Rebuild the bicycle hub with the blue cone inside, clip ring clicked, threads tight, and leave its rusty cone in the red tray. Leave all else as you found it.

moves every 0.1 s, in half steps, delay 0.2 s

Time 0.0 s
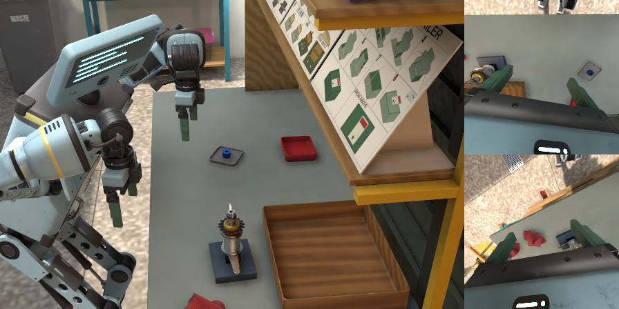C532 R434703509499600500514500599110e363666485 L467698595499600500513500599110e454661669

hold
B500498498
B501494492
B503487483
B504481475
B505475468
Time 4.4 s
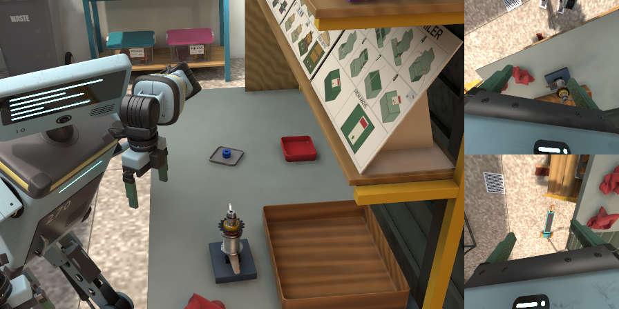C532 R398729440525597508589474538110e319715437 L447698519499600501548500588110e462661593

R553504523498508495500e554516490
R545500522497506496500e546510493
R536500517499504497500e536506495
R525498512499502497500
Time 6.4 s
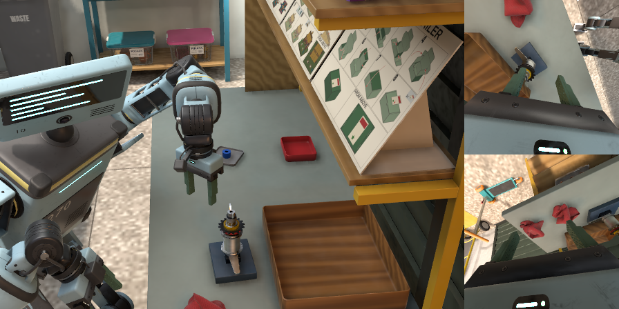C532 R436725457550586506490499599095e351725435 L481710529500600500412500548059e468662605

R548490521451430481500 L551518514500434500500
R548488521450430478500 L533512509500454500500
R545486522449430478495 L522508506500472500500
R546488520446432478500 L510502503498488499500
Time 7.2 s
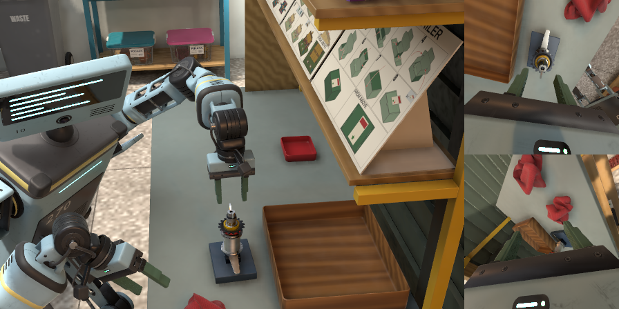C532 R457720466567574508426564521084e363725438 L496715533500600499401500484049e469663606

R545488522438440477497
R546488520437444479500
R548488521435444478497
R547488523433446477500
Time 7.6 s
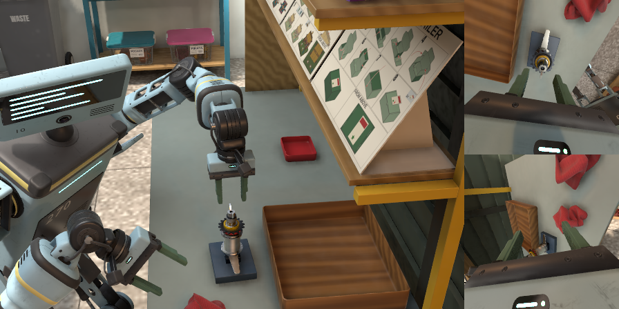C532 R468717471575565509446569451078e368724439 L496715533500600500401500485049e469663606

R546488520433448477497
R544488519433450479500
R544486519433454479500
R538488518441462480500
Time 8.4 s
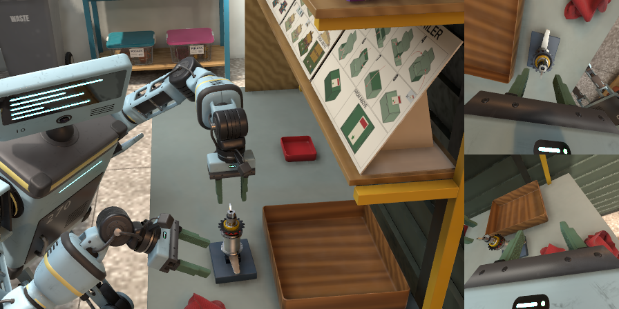C532 R484713479585551510508506401072e377721442 L496715533500600500401500485049e469663606

hold
hold
hold
hold
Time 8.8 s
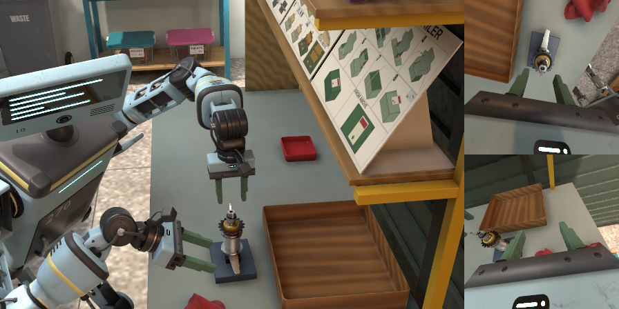C532 R485712479586549511512500401069e377721442 L496715533500600500401500485049e469663606

L498512499501498498493
L496526498501496498487
L496538498
L498542499500498500500
L500536500500498500500
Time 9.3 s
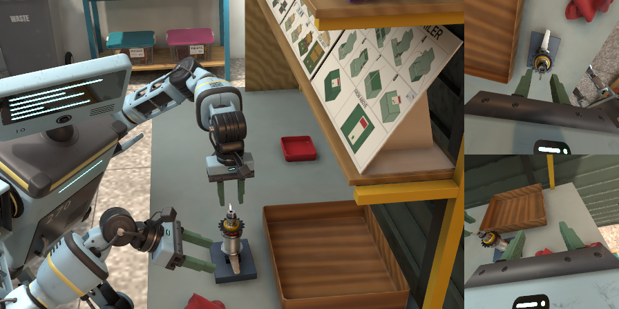C532 R485712479586549511512500401069e377721442 L495719532501600500401501483036e470664606

L500522500
L500510500
hold
hold
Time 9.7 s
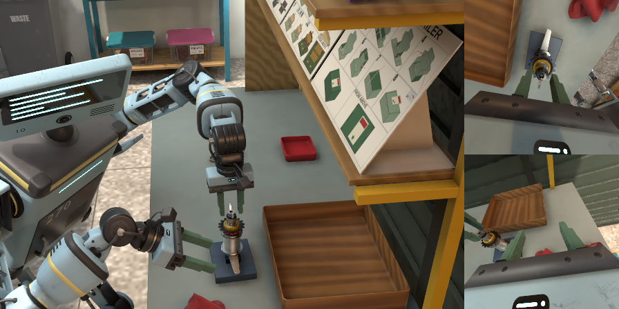C532 R485712479586549511512500401069e377721442 L495725532501600500402501482036e472666606

L500500500500500500473
hold
hold
hold
hold
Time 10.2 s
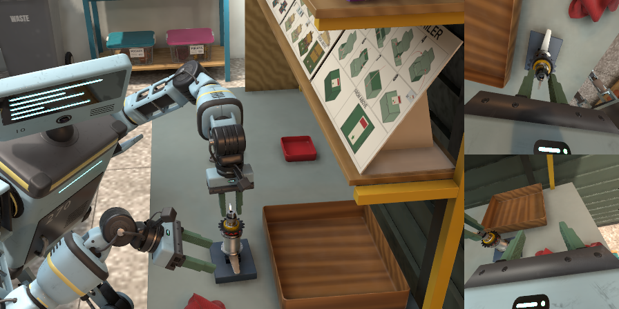C532 R485712479586549511512500401069e377721442 L495725532501600500402501482017e472666606

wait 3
L500500500500460500500e502504501
L500500500499418502500e504506502
L500500500497400501500
L500500500497400501500e502500501
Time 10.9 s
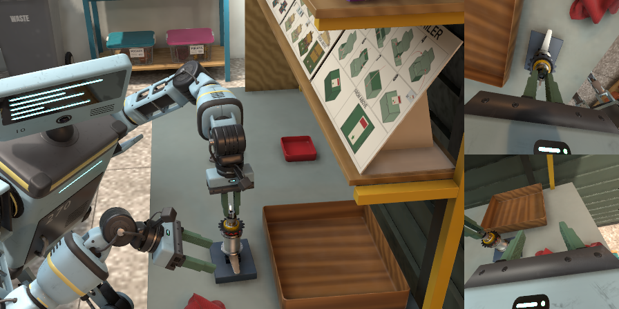C532 R485712479586549511512500401069e377722442 L495725532501600500407501463016e472667606

L500500500500400500500
L500500500499404502500e504506502
L500500500497420501500
L500500500500442500529
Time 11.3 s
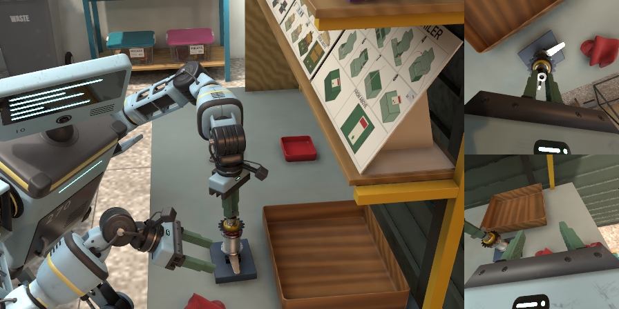C532 R485712479586549511512500401069e377721442 L495725532500600500456500410016e472667606

L502500501500468500500
L500500500
hold
hold
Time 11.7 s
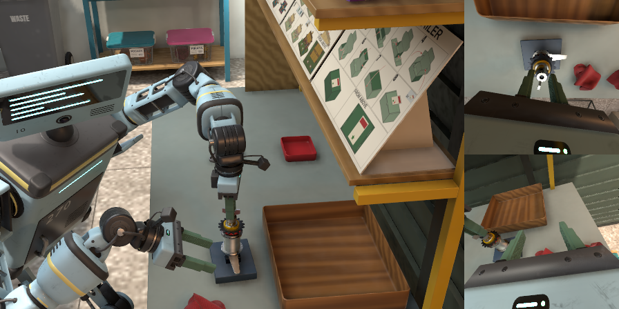C532 R485712479586549511512500401069e377721442 L495725532500600500491500400043e471666606

hold
L517500510
L533500520
L533500529500506500500
L525500532500514500500
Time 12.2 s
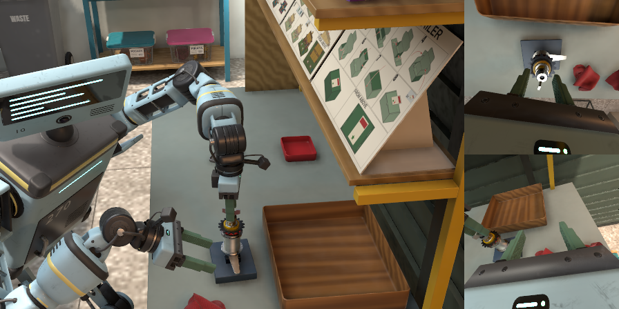C532 R485712479586549511512500401069e377721442 L497725534500600500491500400045e472667607

L513500533500518500500
L501500536501518498500
L488498530501518498500
L476498517502516501500
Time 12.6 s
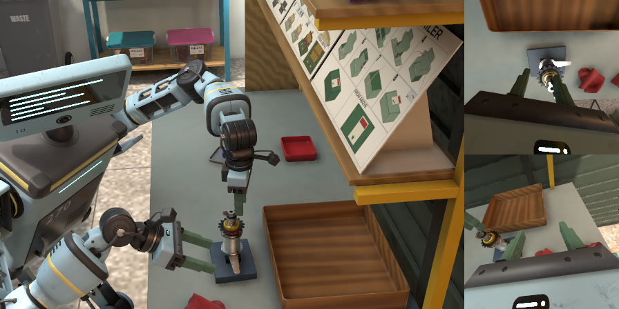C532 R485712479586549511512500401069e377721442 L501725541501600500479500402046e474667614

L469500509502516501500
L467500504500518500500e506506516
L470500492500518500500e509516504
L476500480500518500500e507514486
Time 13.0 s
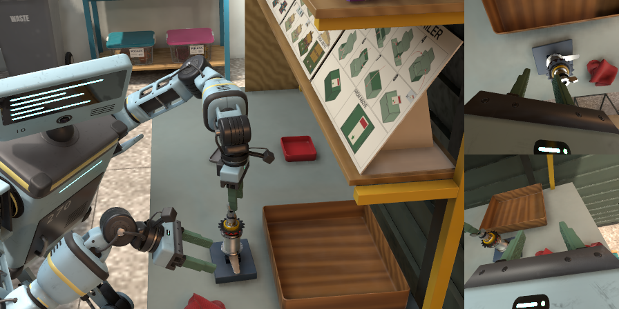C532 R485712479586549511512500401069e377722442 L497725544501600500469500405045e475667618

L487500467500518500500
L497500461502518501500
L512500466502518501500
L526500473499516502500
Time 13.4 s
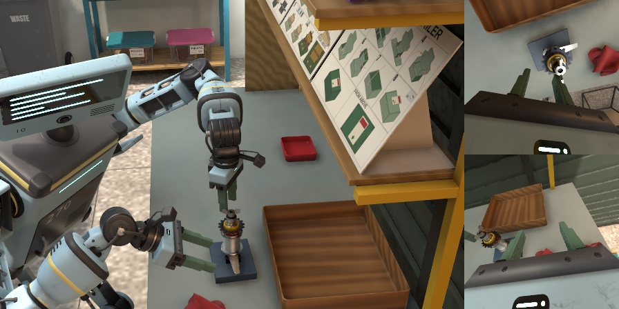C532 R485712479586549511512500401069e377721442 L493725539501600500457501410045e475669613

L535500479497516501500
L536500482498516499500
L537500493499516497500
L535500510501518498500
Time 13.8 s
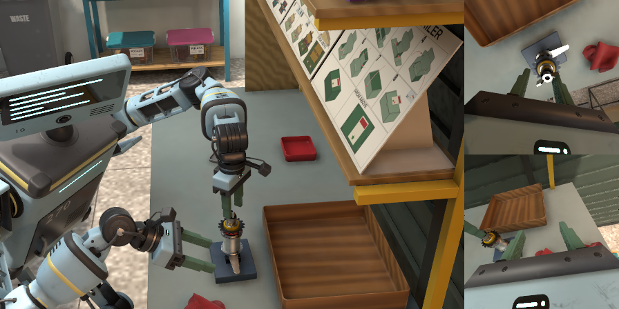C532 R485712479586550510512500401069e377721442 L499725533500600500444500417045e475673607

L528500525500516500500
L520500532500516500500
L505500531500516500500
L487500527500518500500
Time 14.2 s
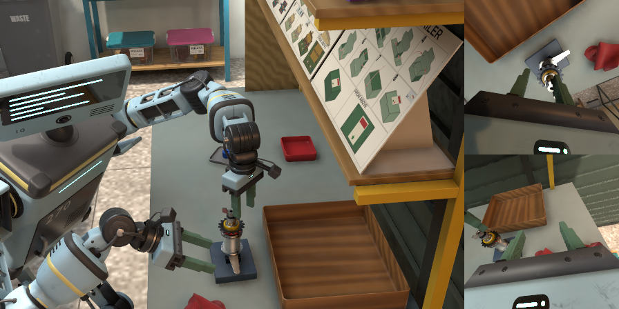C532 R485712479586549511512500401069e377721442 L504725536500600500436500424046e477674609

L478498523501518498500
L474498521501518498500
L472500508500516500500
L470500492502516501500
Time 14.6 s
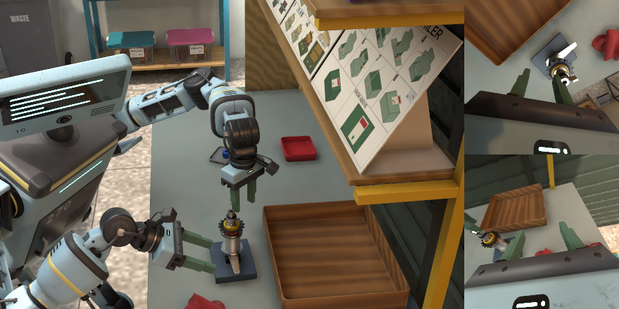C532 R485712479586549511512500401069e377721442 L502725541501600500426501432045e478673616

L473500478502518501500
L478500467500518500500
L493500463499518502500
L508500464499518502500
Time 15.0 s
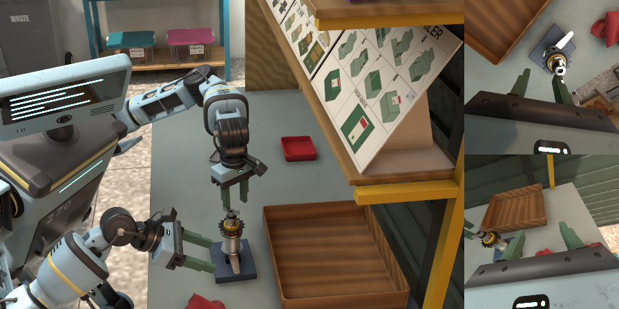C532 R485712479586550511512500401069e377721442 L497725539501600500418501442045e477673613

L517500464500516500500
L521500466500516500500
L529500476500516500500
L537500493500516500500
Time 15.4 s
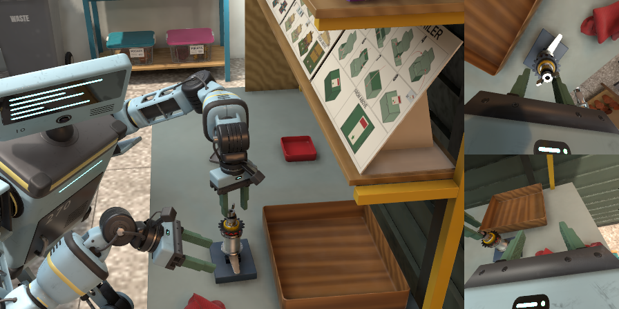C532 R485712479586549510512500401069e377721442 L499725531500600500411500455045e476676605

L536500508501518498500
L532500517499518497500e503498508
L518500527500516500500
L502500532500516500500
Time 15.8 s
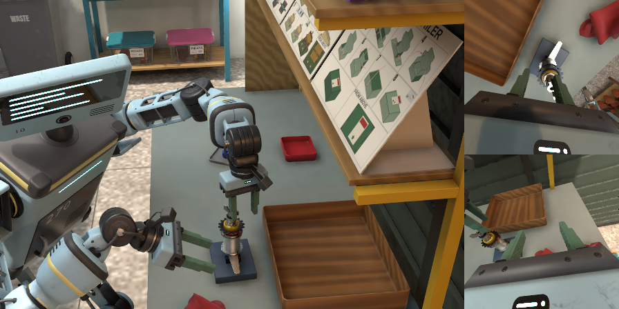C532 R485712479586549511512500401069e377721442 L505725531500600500406500465046e476677603

L493500532500516500500
L490500531500516500500
L479500521500518500500
L470500508500518500500
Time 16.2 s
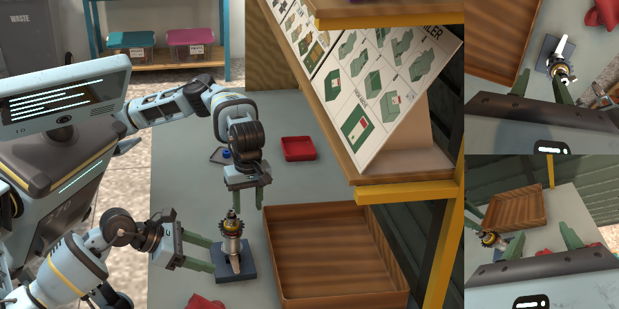C532 R485712479586549511512500401069e377721442 L506725537500600500403500477045e478676610

L464500492500518500500
L467498482502518501500
L476498471502518501500
L491500464500516500500
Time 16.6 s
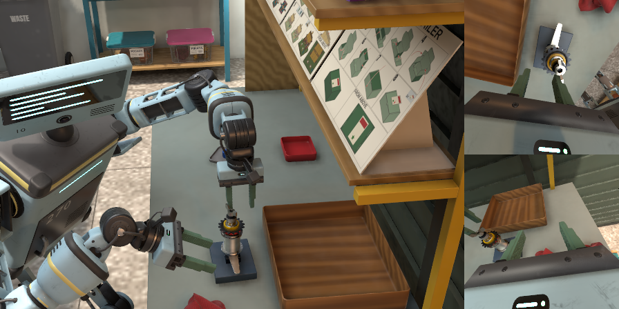C532 R485712479586549511512500401069e377721442 L500725538501600500401501490045e478675611

L498500459500516500500
L502500459500516500500
L515500465500516500500e485500457
L526500477500518500500
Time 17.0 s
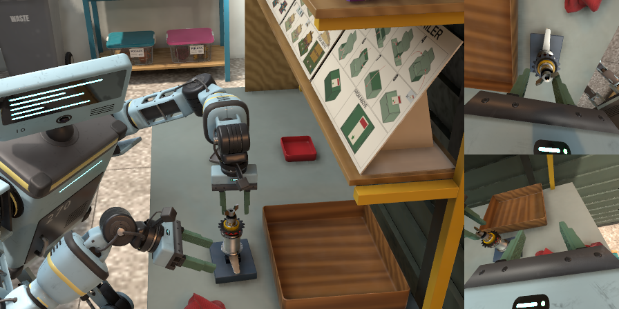C532 R485712479586550511512500401069e377721442 L498724530500600500400500502045e476677603

L536498491498518499500
L537500502498516499500
L529500514501516498500
L516502526501516498500
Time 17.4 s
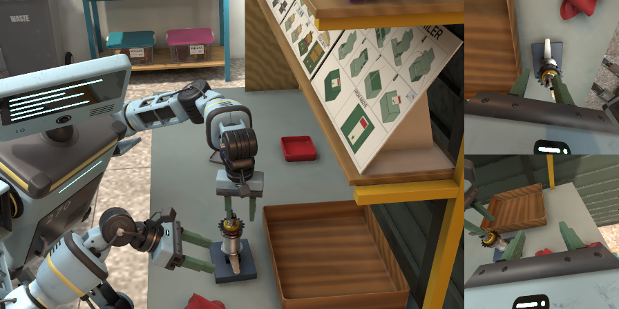C532 R485712479586549511512500401069e377722442 L503724526500600500401500515046e475678598

L511500532500516500500
L508500535500516500500
L492500530500518500500
L476500522500518500500
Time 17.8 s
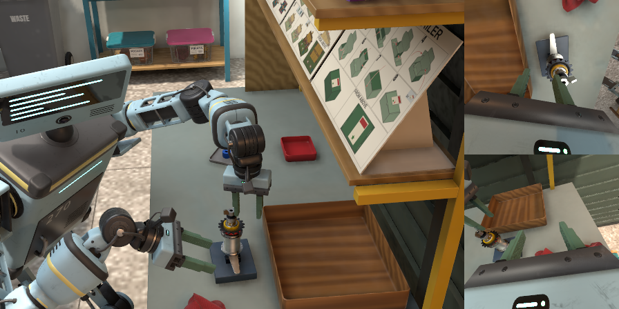C532 R485712479586549511512500401069e377722442 L506724531500600500404500527045e477678603

L466500510500518500500
L462500501502518501500
L467500486502518501500
L474500472500516500500
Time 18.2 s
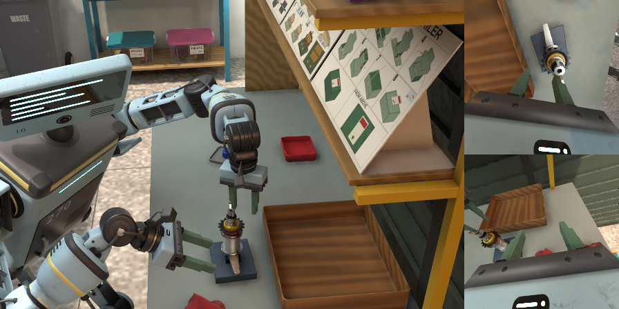C532 R485712479586549511512500401069e377722442 L502725535501600500408501539045e478677609

L479500465500516500500
L482500463500516500500
L491500464500518500500
L501500476500516500500
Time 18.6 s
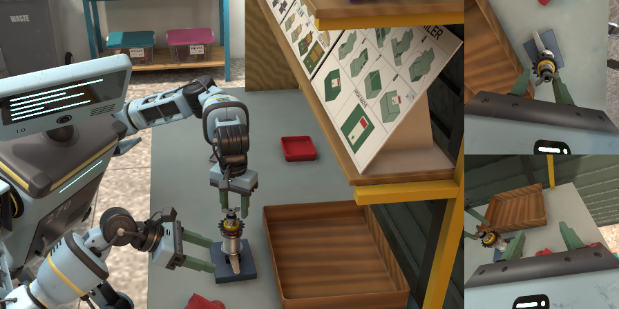C532 R485712479586550511512500401069e377722442 L496724529501600500414501551045e476677603

L499500515500510500500
L494500548e513488555
L497500543
L498500517
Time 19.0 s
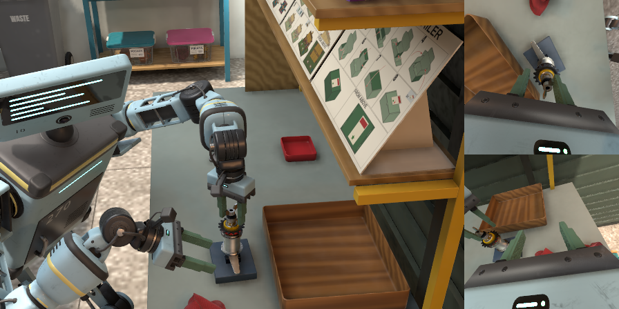C532 R485713479586549511512500401069e377722442 L495724528501600500419500559045e477677605

hold
L499500497500500500463
hold
hold
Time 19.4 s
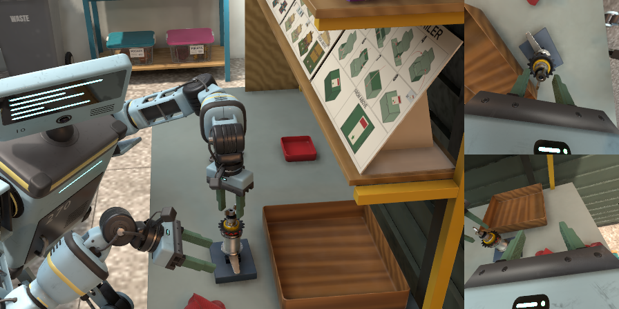C532 R485712479586549511512500401069e377722442 L495724532501600500419501559044e477676607

hold
hold
hold
hold
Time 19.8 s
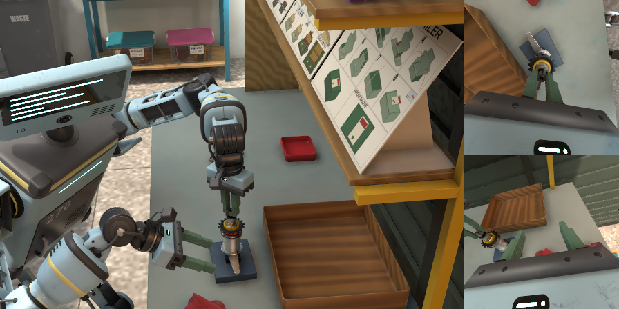C532 R485712479586549511512500401069e377722442 L495724532501600500419501559017e477676608

hold
L499500502499458502500
L500500500499416502500
L500498500499400502500
L500498500500400500500e490482497
L500498500500400500500
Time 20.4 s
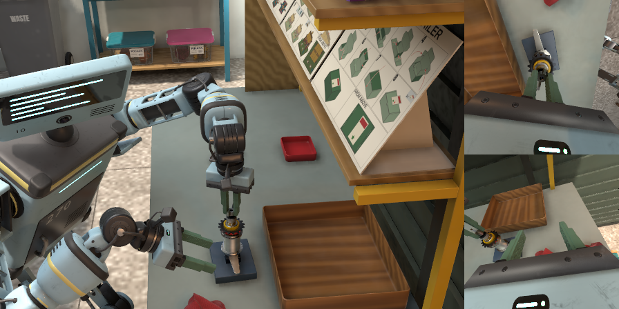C532 R485712479586549511512500401069e377722442 L495724532500600500401500514017e477675607

L500498500500404500500
L500498500498420499500
L500498500498442499500e491484500
L500498500499470502500
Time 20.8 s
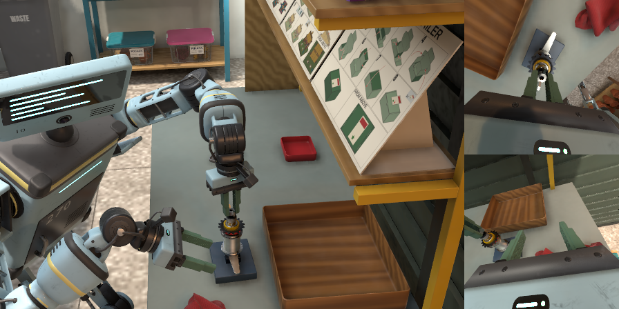C532 R485712479586549511512500401069e377722442 L495724532501600500414501449016e475672607

L500494500500490500500
hold
hold
hold
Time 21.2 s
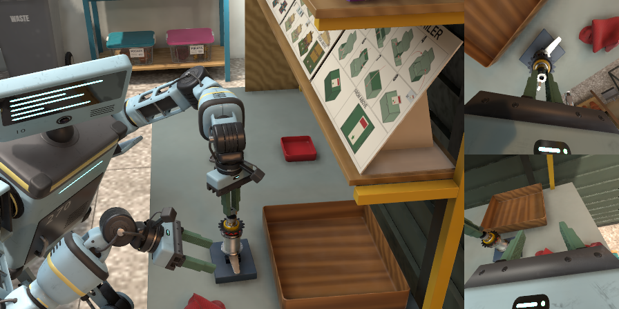C532 R485712479586549511512500401069e377722442 L495723532501600500422501437016e474670607

L500486500
L496470503
L485462517
L470470534
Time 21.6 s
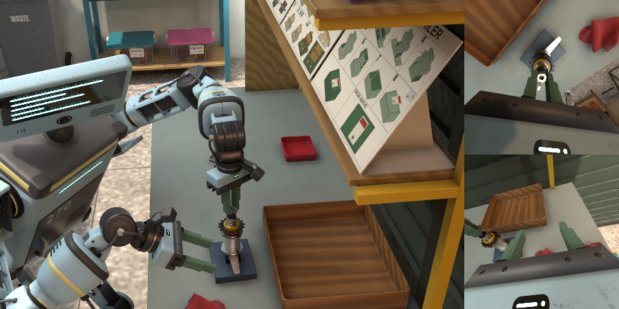C532 R485712479586549511512500401069e377722442 L495721532501600500422500437016e473669607

L454500553
L442536565
L441566567501500503500e522520575
L444582562e526536566
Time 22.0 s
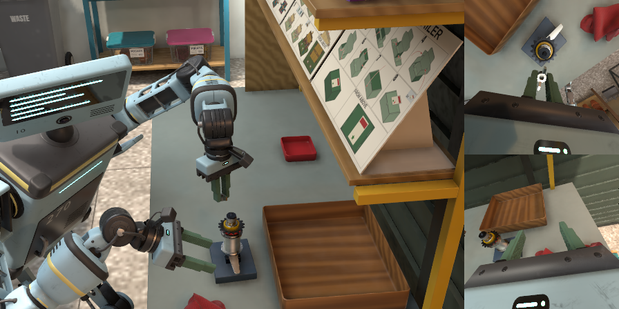C532 R485712479586549511512500401069e377722442 L486720543501600500422501437016e474666619

L452596554e522538551
L458602546
L467608537
L475608528
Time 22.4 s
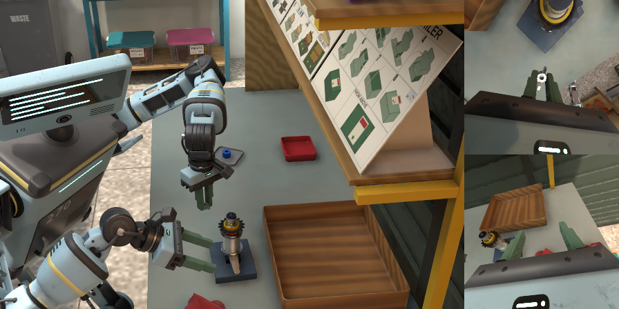C532 R485712479586549511512500401069e377721442 L475740555501600500422501437016e479674631

L484600519
L490586511e512534493
L496564505e508524488
L499542502e505518489
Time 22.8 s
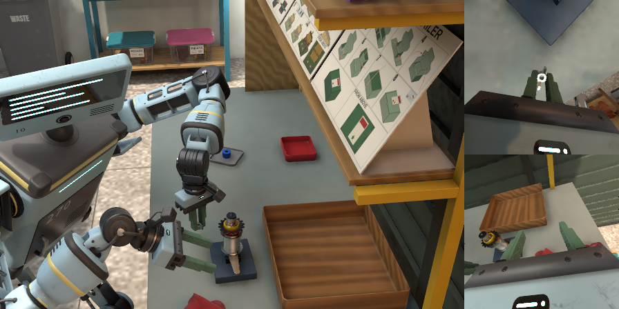C532 R485712479586550511512500401069e377721442 L471761559500600500422500437016e482683632

L500524500e503512493
L500516500e502506496
hold
hold
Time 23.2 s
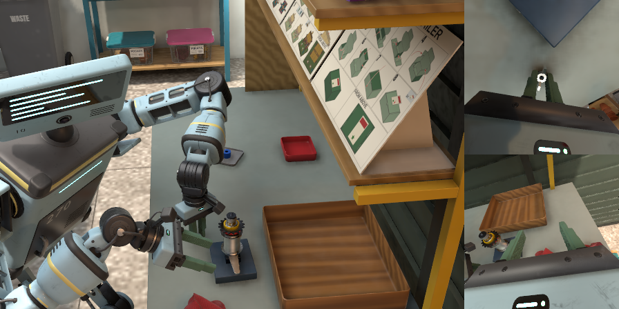C532 R485712479586549511512500401069e377722442 L471767559500600500422500437016e483685631

hold
L500506500500500500519
L500504500
hold
hold
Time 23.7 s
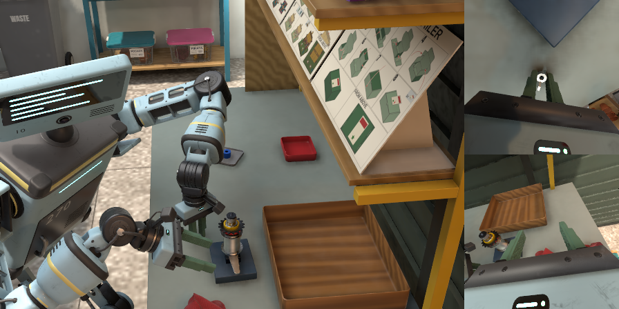C532 R485712479586549511512500401069e377722442 L471768559501600500422501437032e483685631

hold
L500486500
L500470500
L501446498500502500500
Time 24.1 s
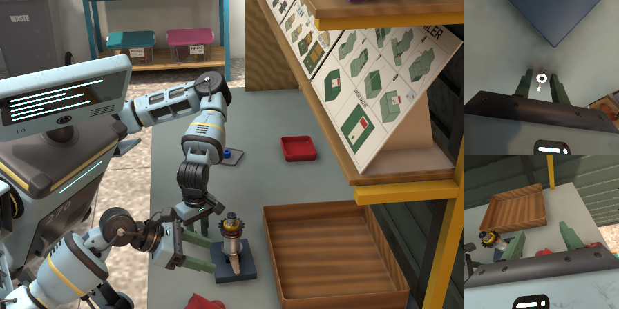C532 R485712479586549511512500401069e377722442 L471767559500600500422500437035e483685631

L501426498500504500500
L505404494500514500500
L511394487500528500500e482458505
L520392476500548500500e484462492
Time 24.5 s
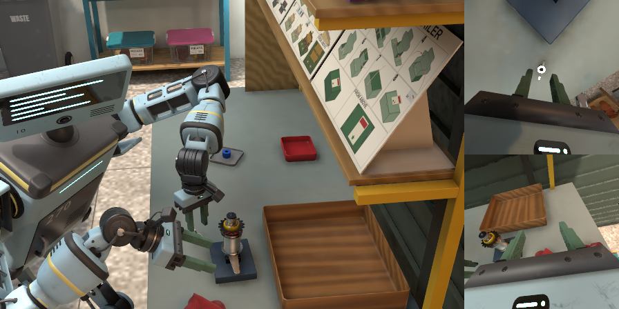C532 R485712479586549511512500401069e377722442 L472749558500600500417500444035e481679634

L526398468502566501500
L533410463503582499500
L537424460501592498500
L538442458501596498500e499498455
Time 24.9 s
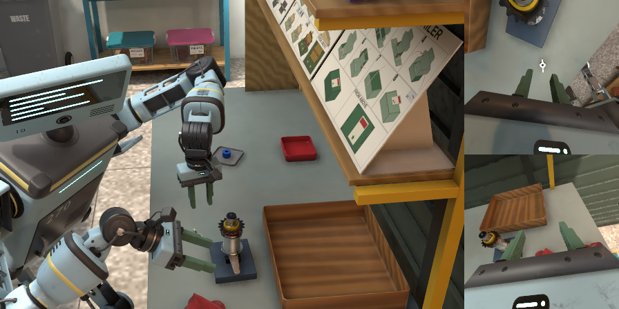C532 R485712479586549511512500401069e377722442 L477730552500600500401500484035e478673630

L539454456503596499503e499502451
L539464456501598498500e500508449
L537476456500596500500e500512449
L538484458500594500500e498512448
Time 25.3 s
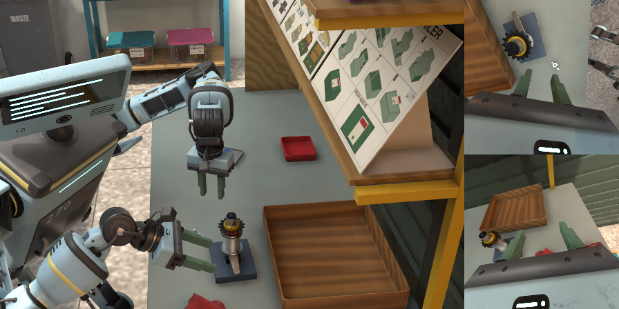C532 R485712479586549510512500401069e377722442 L485719543500600500415500553038e478674620

L537490460501590498500
L530502466501578498500
L525508472501562498500
L518514482499542497500
